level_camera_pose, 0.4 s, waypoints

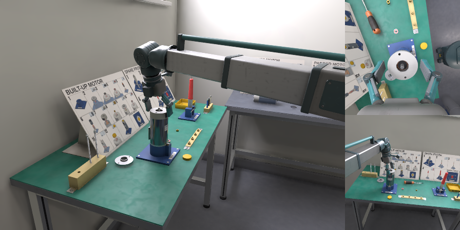R -43 315 879, 15 96 25, 84 0 -54, 84. Base. Camera 500, 1 35 94, 100 -2 0
R489579470515596525584500446084 B500500500

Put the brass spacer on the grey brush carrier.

R492566477513595529589501455044
